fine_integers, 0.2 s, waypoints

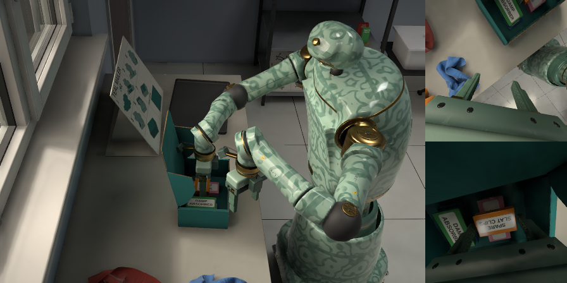R 541 52 758, -1 0 -100, -15 -99 0, 90. L 456 298 919, 0 -1 -100, -85 -53 0, 69. Base. Camera 688 1274 1941, -11 -77 -63, -99 11 4
54144,5178,75778,31297,-2417,-89,8970,45553,29781,91872,27417,-15288,99,6864,0,0,0

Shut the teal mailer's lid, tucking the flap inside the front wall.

53979,5144,79913,31234,-2412,-3,8670,45554,29787,91873,27418,-15290,101,6864,-4,2,1
